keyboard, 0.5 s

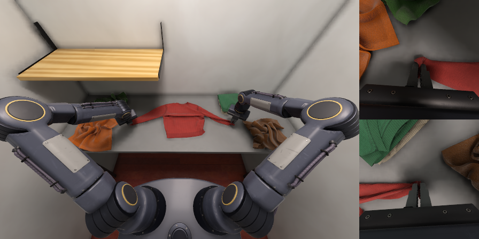R 353 632 475, 4 100 7, 84 0 -55, 5. L -335 635 474, -23 91 34, 82 0 58, 5. Base. Head 0 52. Camera 1468, 0 79 61, 100 0 0

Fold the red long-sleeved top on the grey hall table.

R> d8 f5 w4 x5 L> a4 f3 w6 i1 e2 z2
